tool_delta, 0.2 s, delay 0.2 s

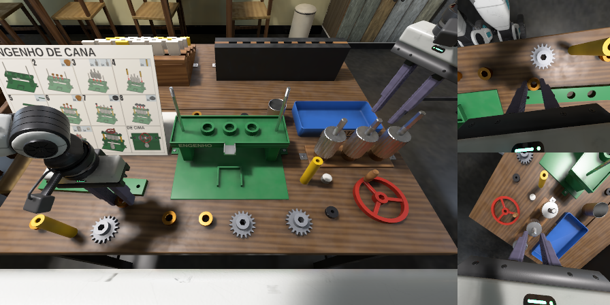R 368 321 339, 0 100 0, -50 0 86, 32. L -272 477 188, 0 100 0, -100 0 -2, 33. Base. Head 0 55. Camera 510, 0 82 57, 100 0 0

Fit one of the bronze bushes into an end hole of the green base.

R500500500 L465454432500500462467 B500500500
